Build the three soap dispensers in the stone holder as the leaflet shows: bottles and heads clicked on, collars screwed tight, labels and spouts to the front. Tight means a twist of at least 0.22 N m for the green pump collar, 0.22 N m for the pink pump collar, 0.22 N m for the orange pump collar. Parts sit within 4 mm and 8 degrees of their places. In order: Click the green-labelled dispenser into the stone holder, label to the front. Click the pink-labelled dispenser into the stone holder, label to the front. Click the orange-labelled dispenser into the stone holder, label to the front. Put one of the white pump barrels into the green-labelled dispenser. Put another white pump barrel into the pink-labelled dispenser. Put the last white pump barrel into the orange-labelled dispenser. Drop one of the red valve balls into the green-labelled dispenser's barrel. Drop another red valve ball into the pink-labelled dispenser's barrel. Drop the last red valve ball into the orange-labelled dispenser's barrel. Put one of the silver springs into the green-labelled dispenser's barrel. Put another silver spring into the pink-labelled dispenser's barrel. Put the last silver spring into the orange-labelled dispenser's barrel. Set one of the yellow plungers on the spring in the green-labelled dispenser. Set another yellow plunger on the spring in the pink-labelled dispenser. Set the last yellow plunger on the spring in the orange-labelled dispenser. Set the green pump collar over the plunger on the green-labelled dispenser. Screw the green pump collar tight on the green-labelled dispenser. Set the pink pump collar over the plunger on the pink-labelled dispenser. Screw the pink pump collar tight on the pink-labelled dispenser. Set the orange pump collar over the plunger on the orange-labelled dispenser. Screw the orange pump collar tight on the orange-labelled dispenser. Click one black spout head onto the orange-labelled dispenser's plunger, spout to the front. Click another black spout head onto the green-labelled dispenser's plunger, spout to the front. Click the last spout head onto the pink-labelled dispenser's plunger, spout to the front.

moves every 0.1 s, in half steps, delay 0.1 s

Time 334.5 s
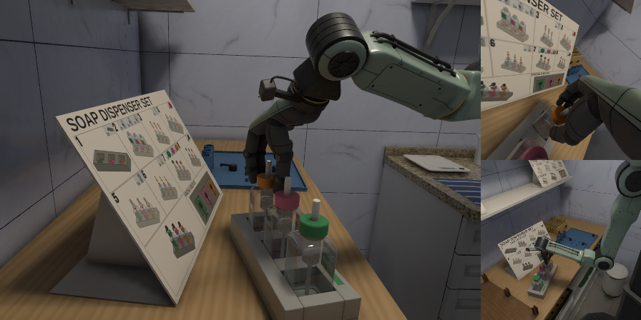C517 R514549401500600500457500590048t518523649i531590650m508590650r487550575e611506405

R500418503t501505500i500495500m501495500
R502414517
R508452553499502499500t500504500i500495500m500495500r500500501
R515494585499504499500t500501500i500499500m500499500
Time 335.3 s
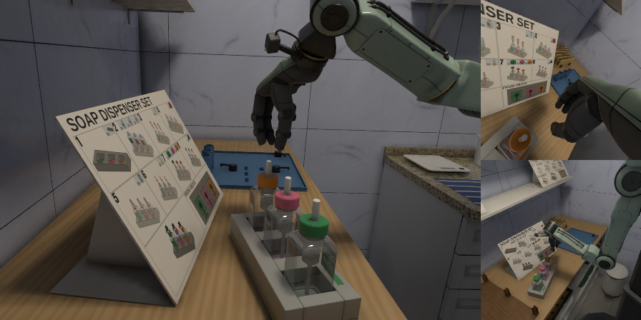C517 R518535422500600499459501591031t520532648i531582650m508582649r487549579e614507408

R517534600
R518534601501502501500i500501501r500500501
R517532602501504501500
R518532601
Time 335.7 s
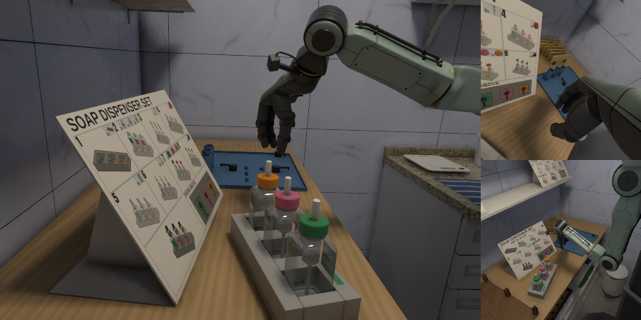C517 R522542444501600499461501592034t520529649i531583650m508583650r487548580e620507410

R518532601503504500500
R518532601
R517532602
R517532602501504501500
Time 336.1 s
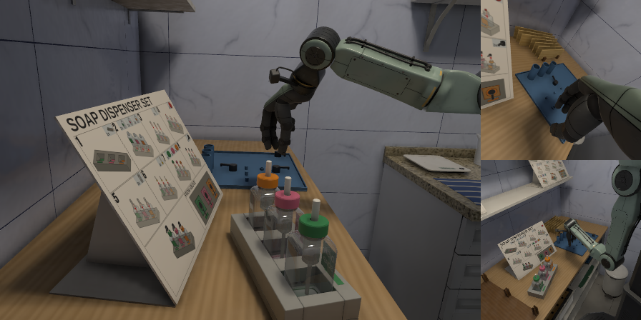C517 R525549466501600499463501593034t520529649i531583650m508583650r487548580e620507411

R517532602
R517532600
R517532600504504502500
R517532600
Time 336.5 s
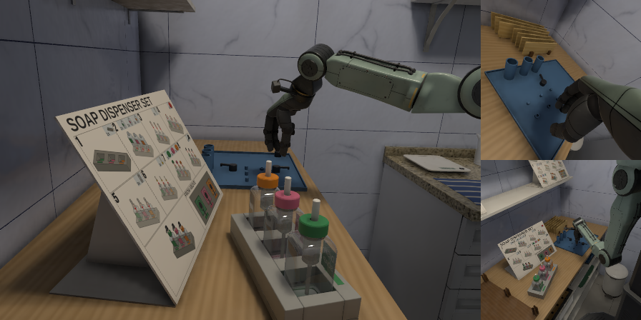C517 R529556488500600498464502593034t520529649i531583650m508583650r487548580e615507415

R516536595503502500500
R513542581
R507546548503502500500
R504542518
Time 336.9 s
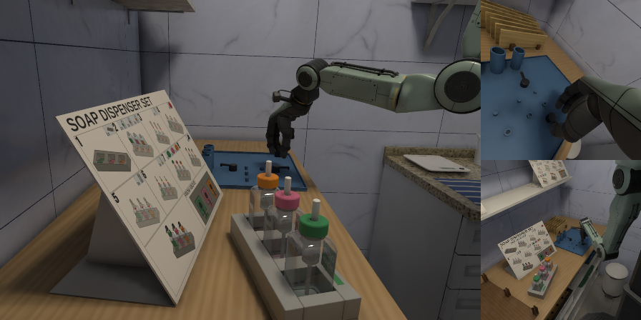C517 R533564509500600499466501594034t520529649i531583650m508583650r487548580e609505423

R501524504
hold
hold
hold
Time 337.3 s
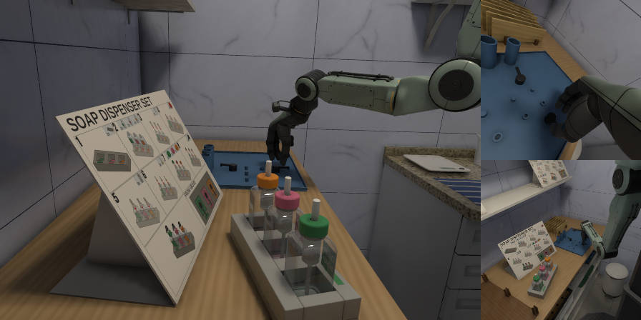C517 R533569511500600500466500594034t520529649i531583650m508583650r487548580e609505424

R494516497
R489528494t500503500i500497500m500498500
R490530495t500506500i500494500m500494500
R496526498t500506500i500494500
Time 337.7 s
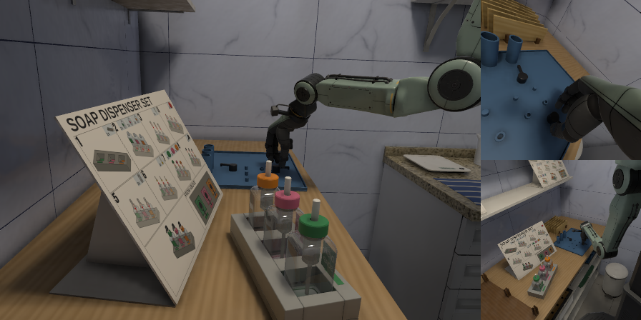C517 R532572511500600500466500594033t520530649i531582650m508582650r487548580e608505424

R501516499t500505500i500494500m500494500
Rt500505500i500495500m500495500
Rt500502499i500498499m500498499
Rt500506498i499497498m500498498r500500498
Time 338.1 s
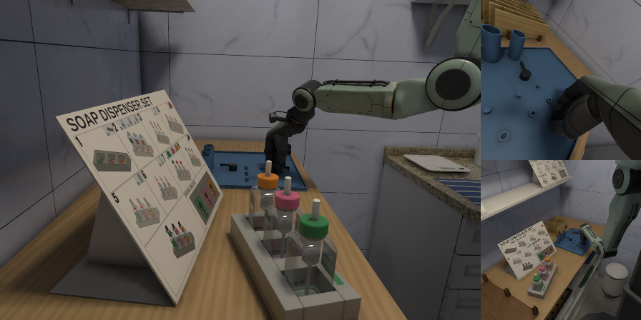C517 R531576510500600500466500594020t520536649i531575651m508575650r487548580e607505425

Rt500507498i499497499r500500496
Rm500498499
Rr500500496
R500500500t501505499r500500497
